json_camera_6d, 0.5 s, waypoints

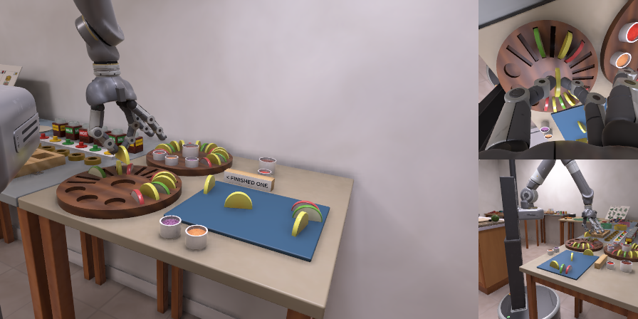R -318 -40 790, 0 93 36, 69 -26 67, 6, tips 0 -16 176, 30 113 167, 0 13 178, -30 113 165. Base. Camera 333, 7 -95 -29
{"arm": {"position": [-0.318, -0.040, 0.790], "rotation": [-0.719, -0.248, 0.649, 0.695, -0.261, 0.670], "gripper": 0.006, "thumb": [0.000, -0.016, 0.176], "index": [0.030, 0.113, 0.167], "middle": [0.000, 0.013, 0.178], "ring": [-0.030, 0.113, 0.165]}, "base": [0.000, 0.000, 0.000]}

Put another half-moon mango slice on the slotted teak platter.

{"arm": {"position": [-0.381, -0.030, 0.844], "rotation": [-0.696, -0.257, 0.670, 0.718, -0.256, 0.647], "gripper": 0.000, "thumb": [0.000, -0.014, 0.176], "index": [0.030, 0.118, 0.162], "middle": [0.000, 0.010, 0.178], "ring": [-0.030, 0.114, 0.165]}, "base": [0.000, 0.000, 0.000]}
